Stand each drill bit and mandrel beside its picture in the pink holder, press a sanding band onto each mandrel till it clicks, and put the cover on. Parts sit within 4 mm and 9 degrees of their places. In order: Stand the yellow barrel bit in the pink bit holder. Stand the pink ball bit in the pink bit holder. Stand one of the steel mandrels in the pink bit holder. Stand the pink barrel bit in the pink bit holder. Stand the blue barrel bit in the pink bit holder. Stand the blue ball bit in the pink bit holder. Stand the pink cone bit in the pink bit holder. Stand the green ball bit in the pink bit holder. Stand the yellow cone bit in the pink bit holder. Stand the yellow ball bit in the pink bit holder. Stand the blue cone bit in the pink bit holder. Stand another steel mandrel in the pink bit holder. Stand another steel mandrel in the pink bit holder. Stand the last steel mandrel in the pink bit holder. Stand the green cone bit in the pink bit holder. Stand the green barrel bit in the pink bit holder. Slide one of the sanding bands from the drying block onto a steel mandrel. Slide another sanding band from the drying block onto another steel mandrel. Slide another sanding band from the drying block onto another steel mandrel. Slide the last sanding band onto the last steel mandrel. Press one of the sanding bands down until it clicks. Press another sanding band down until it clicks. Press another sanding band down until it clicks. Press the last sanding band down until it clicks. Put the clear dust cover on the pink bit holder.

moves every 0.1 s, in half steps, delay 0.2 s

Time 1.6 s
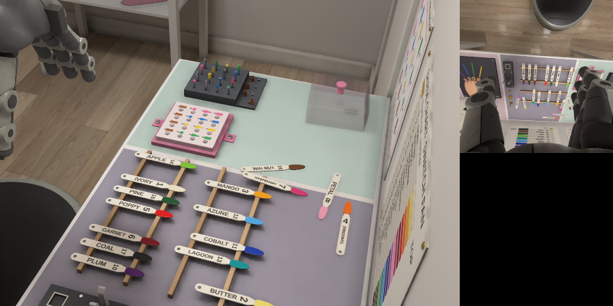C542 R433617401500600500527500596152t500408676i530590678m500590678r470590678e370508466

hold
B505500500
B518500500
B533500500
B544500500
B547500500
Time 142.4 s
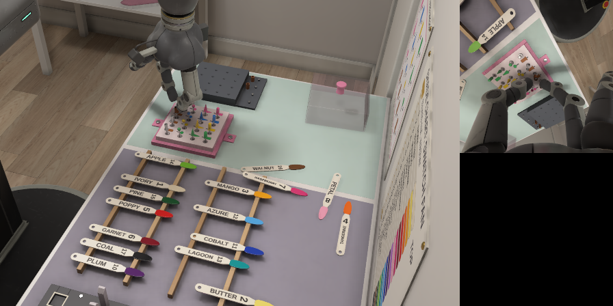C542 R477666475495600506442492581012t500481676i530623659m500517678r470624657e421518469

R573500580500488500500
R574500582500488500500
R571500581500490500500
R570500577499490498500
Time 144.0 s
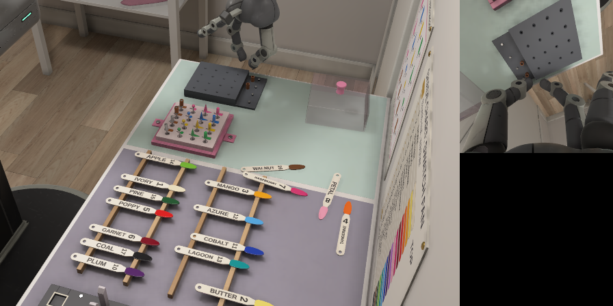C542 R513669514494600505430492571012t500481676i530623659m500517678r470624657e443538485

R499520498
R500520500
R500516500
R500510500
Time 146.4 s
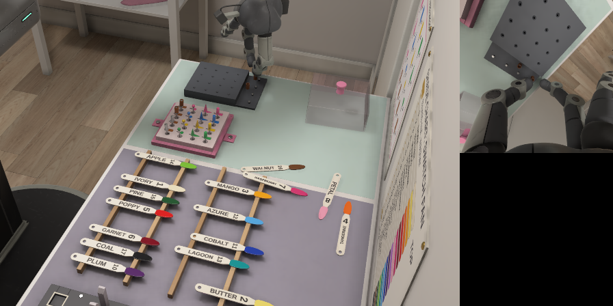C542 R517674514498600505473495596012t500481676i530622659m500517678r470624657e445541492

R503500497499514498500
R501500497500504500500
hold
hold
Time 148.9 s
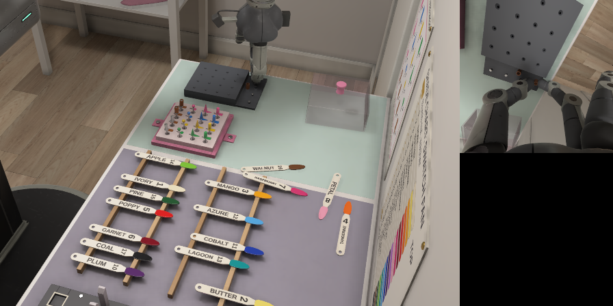C542 R517678512500600503495497600005t500483676i530620661m500512678r470623659e446543494

R499452498500498500500
R496438495500496500500i500504497r500497503
R477442476500492500500e466456487
R453458451501490502500e459450474
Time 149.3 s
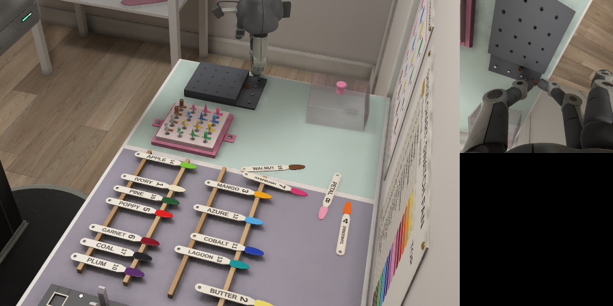C542 R517671512500600503494497600005t500483676i530615665m500512678r470618663e443540494

R441476434501488502500i500502498r500502499e459452463
R434492428501484502500
R431500427500482500500
R430500427500484500500i500498501
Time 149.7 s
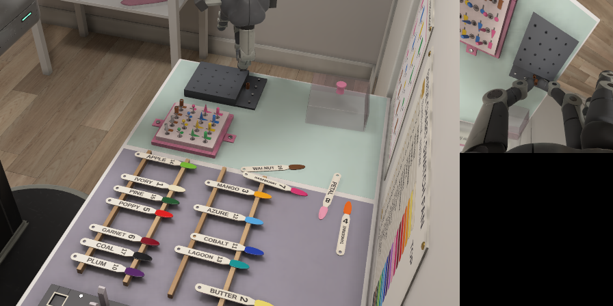C542 R507663501500600504485496599005t500483676i530619662m500512678r470618663e435530488

R430500427499484503500i500496503
R432500429499484503500
R435500430500484500500
R436500434500486500500
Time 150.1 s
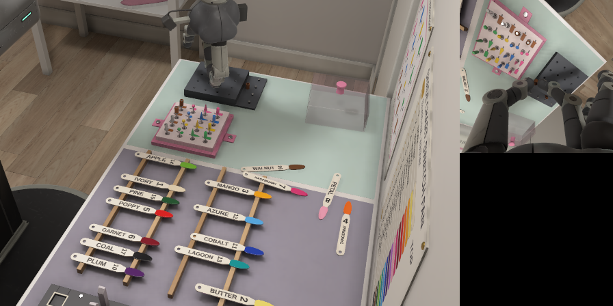C542 R490663483499600503471497596005t500483676i530616664m500512678r470618663e424520477

R443500442499490503500
R453500451499492503500
R463502460
R470504468500496500500
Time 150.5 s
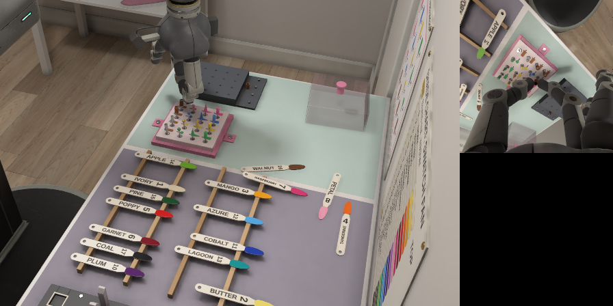C542 R478663472499600503463497593005t500483676i530615665m500512678r470618663e418517472

R480508480
R489510487
R496508495
hold
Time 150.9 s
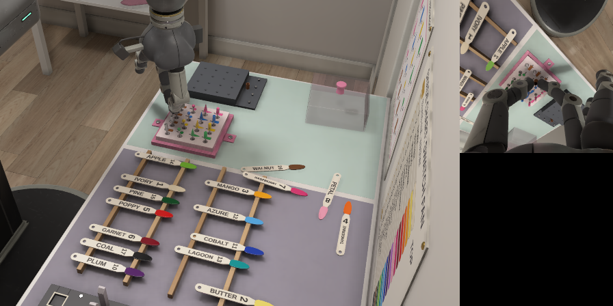C542 R473664466499600503460497592005t500483676i530615665m500512678r470618663e415515468

R500500500
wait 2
R502506499
R501512497
R501512497
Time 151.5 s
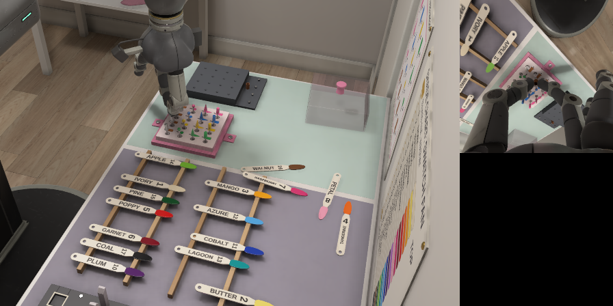C542 R472665465499600503461497592005t500483676i530615665m500512678r470618663e416515468

R502510499e511506507
R500508500
R501508502
R498510501
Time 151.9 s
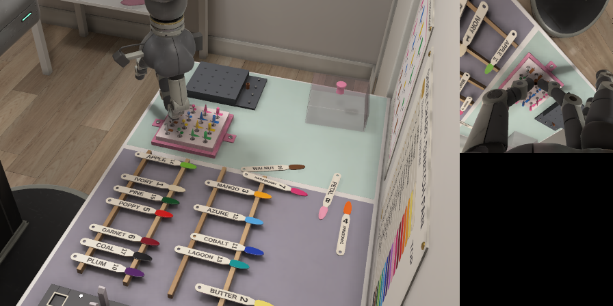C542 R473668465499600503461497592005t500483676i530615665m500512678r470618663e418517468

R498512501
R498512501
R498510501
R498506501
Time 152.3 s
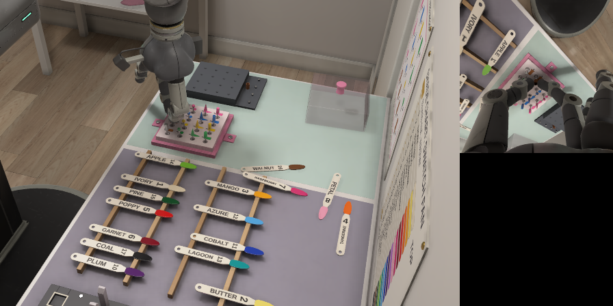C542 R472670465499600503461497592005t500483676i530615665m500512678r470618663e420518468

R498502501
hold
hold
Rm500498499
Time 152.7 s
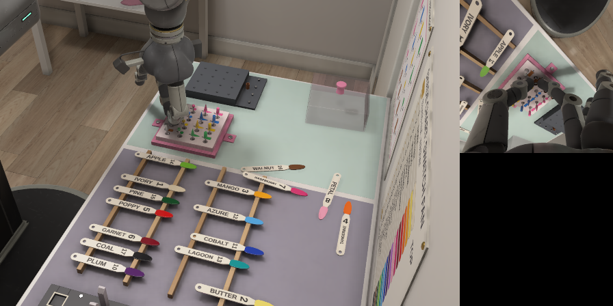C542 R472671465499600503461497592005t500483676i530615665m500512678r470618663e420518468

Rt500501500m500499500r500501500
Rt500499500m500501500r500501500
Rt500497500m500502500
Rt500497500m500503500
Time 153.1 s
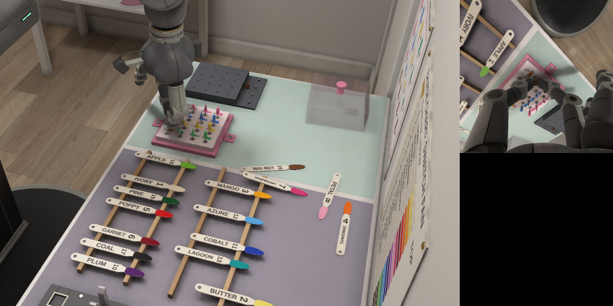C542 R472671465499600503461497592006t500483676i530615665m500512678r470618663e420518468

Rr500499501
Rt500499500i500503497m500503500r500502499
Ri500506495r500504496
R500498500t500501500i500508494r500505495
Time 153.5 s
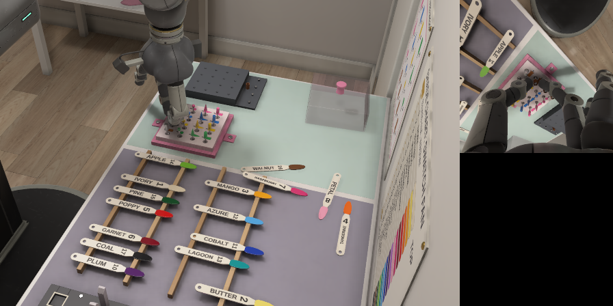C542 R472671465499600503461497592011t500481676i530615665m500515678r470618663e420518468

R500486500i500507495
R504472505i500504497
R521466522501502502500r500505496
R541470543
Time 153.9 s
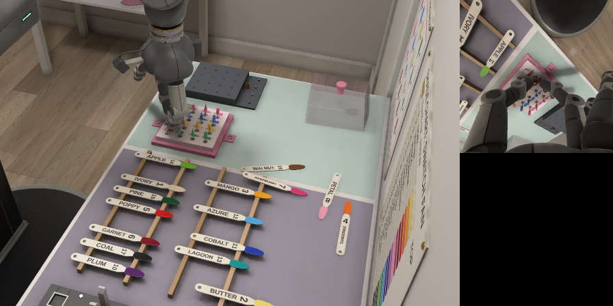C542 R472669465499600503461497592012t500481676i530624658m500517678r470618663e418517468

R559484564501502502500
R570496577503504501500r500504496
R576500581503506501500
R575500579503506501500
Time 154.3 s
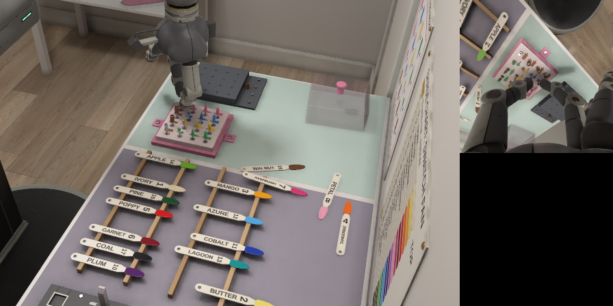C542 R482664476498600504462496592012t500481676i530624658m500517678r470622659e422519473

R573500580504506499500r500505496
R570500577504506499500r500505496
R563500569502504499500e536532536
R556502561502504499500r500501499e531532534
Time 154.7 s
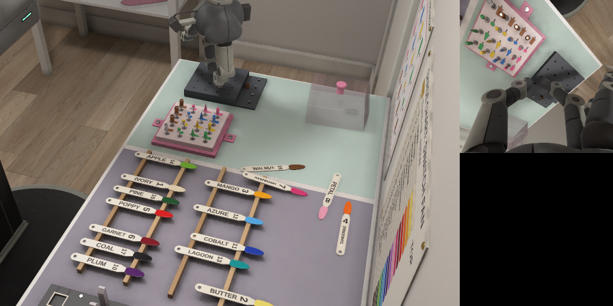C542 R498664494497600506467493594012t500481676i530624658m500517678r470623659e432526480

R543510548e530530523
R533518533e525528517
R517522517
R506520506
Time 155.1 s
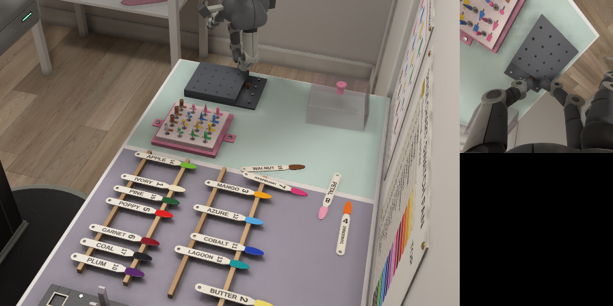C542 R509666506497600507469492595012t500481676i530624658m500517678r470623658e439533486

R503510501
hold
hold
hold
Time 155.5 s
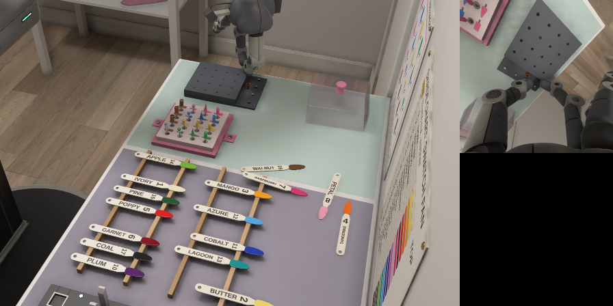C542 R511669508497600507469492595012t500481676i530624658m500517678r470623658e440535487

R497508499
R497516499
R498520501
R500518500
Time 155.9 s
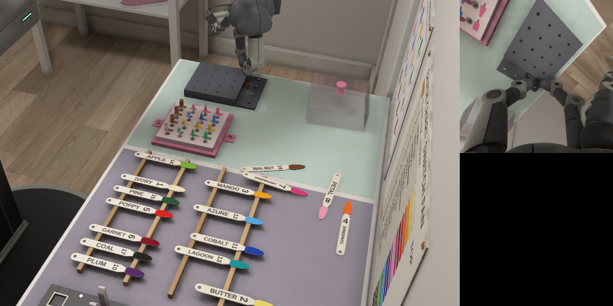C542 R511671508498600507469492595012t500481676i530624658m500517678r470623658e441536487

R500514500
R500512500
R500508500
R500506500
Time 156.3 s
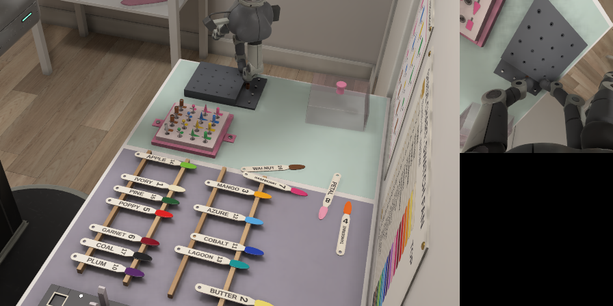C542 R511674508498600507469492595012t500481676i530624658m500517678r470623658e442538487

R503502501
R507502502t500499500
R510502503
R507502502
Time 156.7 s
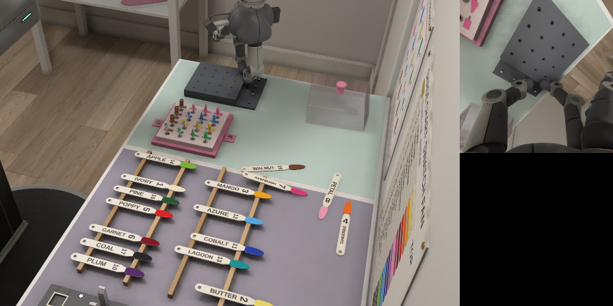C542 R512675508498600507469493595011t500482676i530624658m500517678r470623658e443538487

R504498501t500498501
R502494499500502500500
R501492497500510500500
R502492493500520500500t500500499
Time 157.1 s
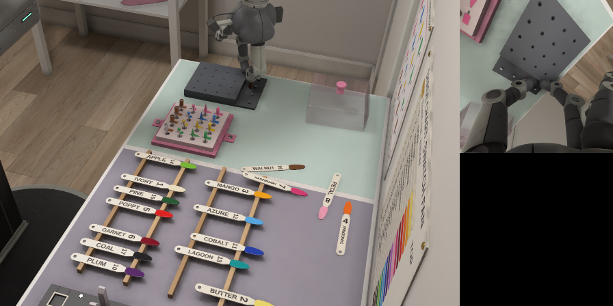C542 R513675508498600507469493595012t500481676i530624658m500517678r470623658e443539487

R503496490497528499500t500501500
R503498490496532499500
R503500490496534501500
R503502490498534501500
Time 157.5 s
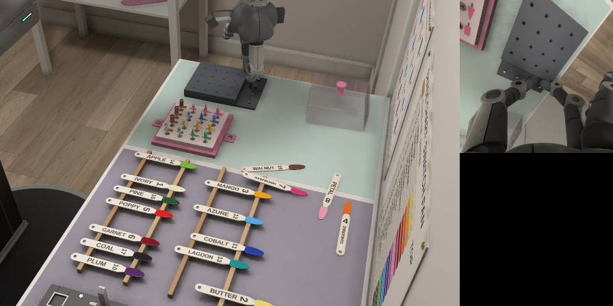C542 R513673507499600506486494599012t500481676i530624658m500517678r470623658e442538488

R502504489497532499500
R502502489497528499500
R502500493497516499500
hold
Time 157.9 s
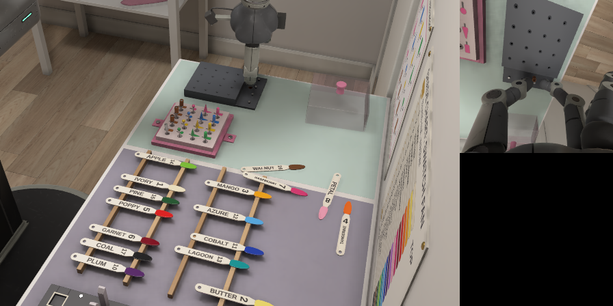C542 R514674505500600504511496599012t500481676i530624658m500517678r470623658e442538491

hold
R500506500t500499500m500501500
R500512500
R500516500
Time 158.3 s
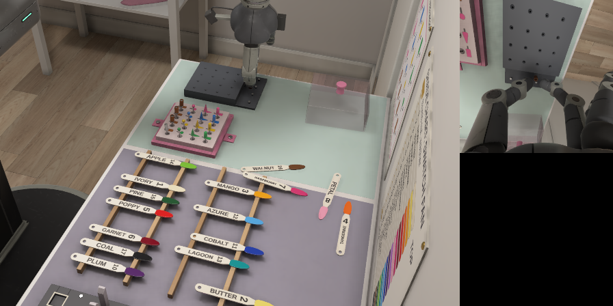C542 R514674504501600503515496599012t500481676i530624658m500517678r470623658e442538492

R500514500t500499500
R497512499
R497510499
R500506500
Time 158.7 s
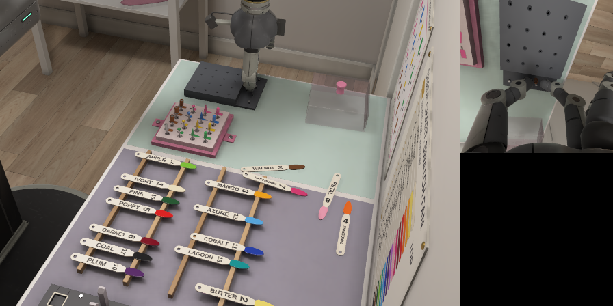C542 R514677504501600503515496599014t500480676i530624658m500518678r470623658e443539492

R500504500
hold
R500502500501500502500
Rt500499500
hold
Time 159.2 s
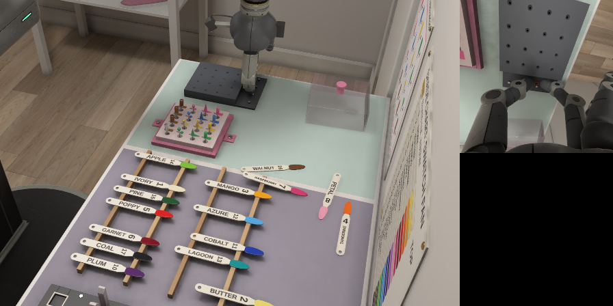C542 R514678504501600503515497599014t500481676i530624658m500518678r470623658e444540492

Rt500504500m500495500
Rm500494500
hold
Rt500505500m500494499
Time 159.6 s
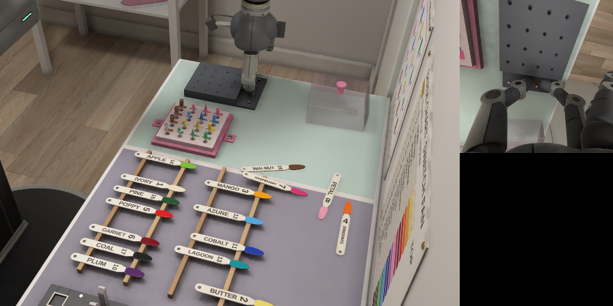C542 R514678504500600503515497599011t500482676i530624658m500516678r470623658e444540492

Rt500501500m500497499
Rt500501499i500498501m500496498r500499500
Ri500497502r500498502
R500488500i500497503r500498502
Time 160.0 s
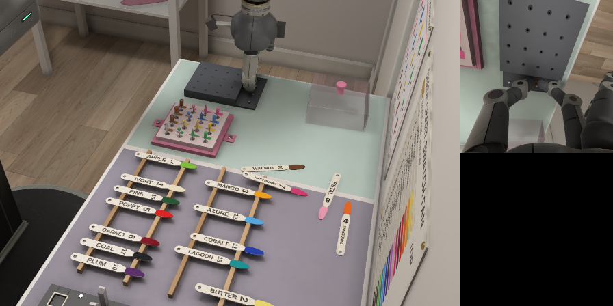C542 R514678504500600503515497599005t500484676i530624658m500513679r470623658e444540492

R500470500i500495504m500498499
R497446499500496500500e475470502
R490432491500492500500
R467444467500484500500i500497502r500499501
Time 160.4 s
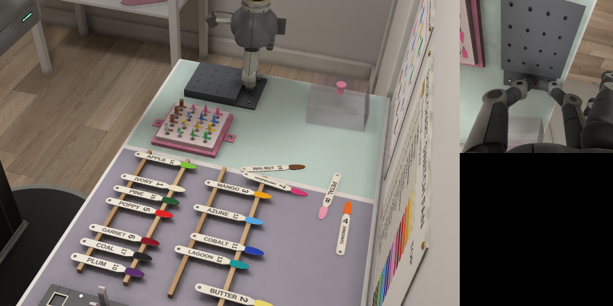C542 R514674504500600504515496599006t500483676i530619661m500512678r470620661e441537492

R443466440500478500500
R428484424500474500500
R425494421501472502500
R423500421501470502500
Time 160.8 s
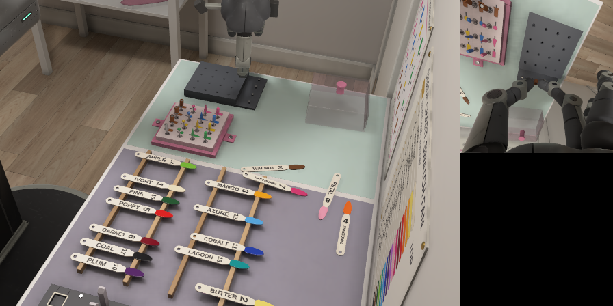C542 R505663495501600503501497600006t500483676i530616664m500512678r470620661e431526484

R426502422501470502500
R426500424498472501500
R429500426498474501500
R436500434501478502500e467480473
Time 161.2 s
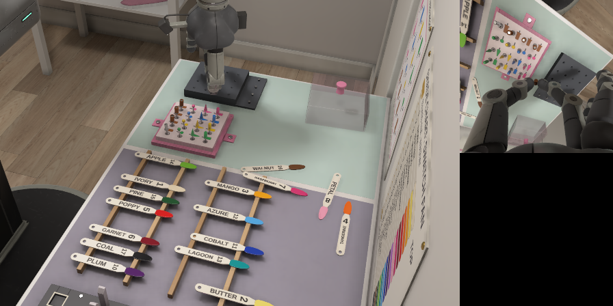C542 R491663479500600504481496598006t500483676i530615664m500512678r470620662e425521476

R443500442501482502500e471484478
R454502453499488503500
R463504462498492501500
R476508475
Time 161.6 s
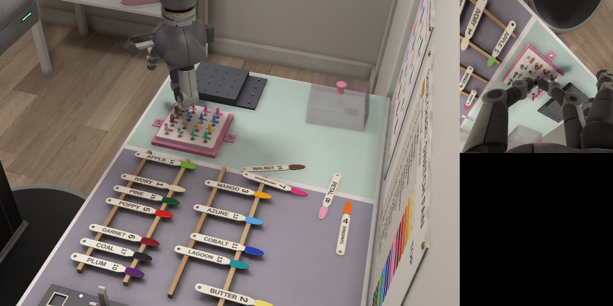C542 R476663465499600504464496593006t500483676i530615664m500512678r470619662e417516469

R486510486
hold
hold
R500500500
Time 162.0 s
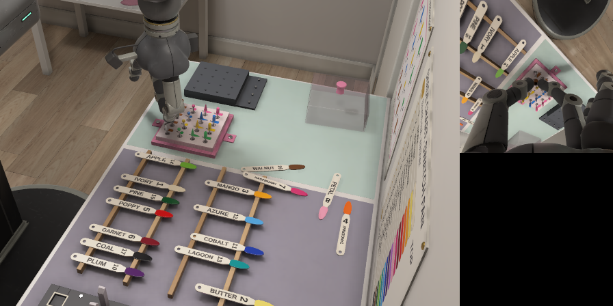C542 R470665459499600503461497592006t500483676i530615664m500512678r470619662e415515466

hold
hold
R497506499
R496512499
R497514499
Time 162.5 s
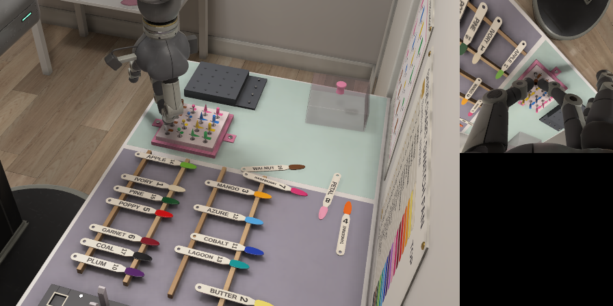C542 R470665458499600503461497592006t500483676i530615664m500512678r470619662e415515467

R500512500
R500508500
R500506500
R500508500
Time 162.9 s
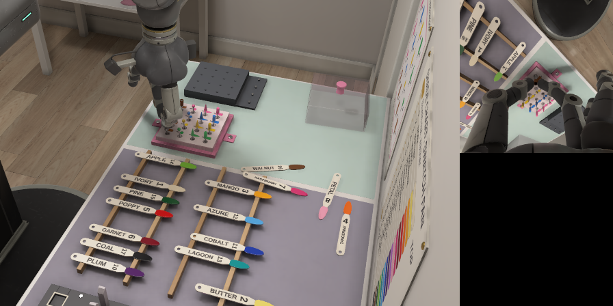C542 R470668458499600503461497592006t500483676i530615664m500512678r470619662e417516466

R502512499
R503512501
R503510501
R501506502
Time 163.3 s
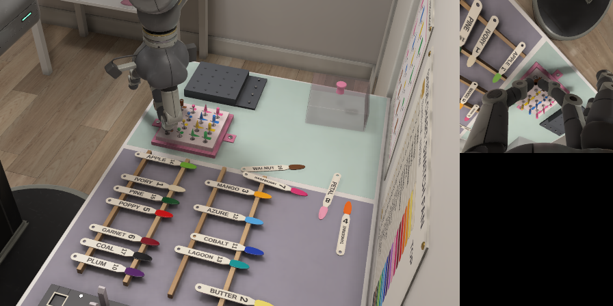C542 R470670458499600503461497592006t500483676i530615664m500512678r470619662e419518465

hold
hold
hold
Rm500499500
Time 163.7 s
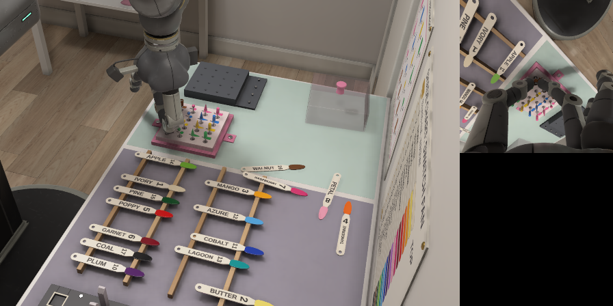C542 R470671459499600503461497592006t500483675i530615664m500512678r470619662e419518465

Rt500500501m500499500
Rt500498500m500502500
Rt500497500m500503500
hold
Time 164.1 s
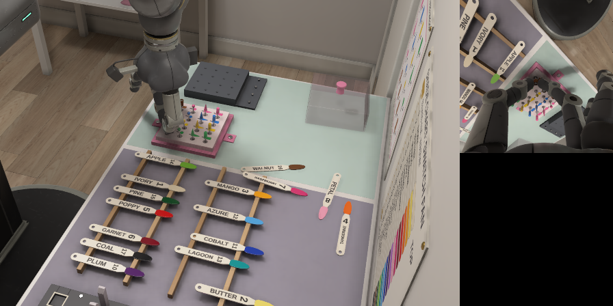C542 R470671459499600503461497592006t500483676i530615664m500513678r470619662e419518465

Ri500502499m500503500r500501499
Ri500505496r500503497
Ri500507495m500502500r500504496
R500494500501498502500i500506495
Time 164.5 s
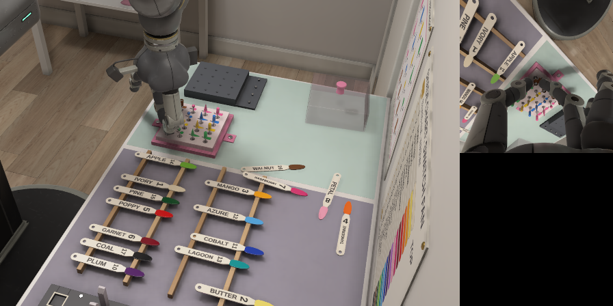C542 R470671459499600503461497592012t500480676i530617663m500516678r470619662e419518465

R500482500503494501500i500505496
R501478497505490502500
R501482497507488502500i500503497
R502490499505490502500i500502498
